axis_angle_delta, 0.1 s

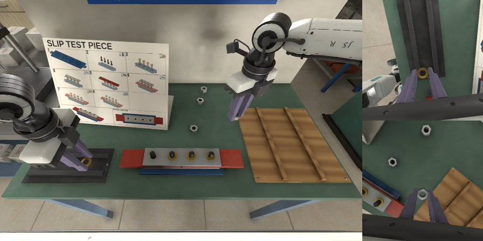R 480 -183 905, 0 0 -100, 46 -89 0, 26. L 331 285 868, 0 1 -100, 100 -1 0, 29. Base. Head 0 53. Camera 145 0 1310, 61 0 -80, 0 -100 0

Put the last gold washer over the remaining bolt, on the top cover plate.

right position: 0.0 0.1 0.0; rotation: -0.11 0.27 0.96 0.3; gripper: 0.0
left position: 0.7 -5.7 1.3; rotation: -1.00 0.05 0.02 0.5; gripper: 0.0
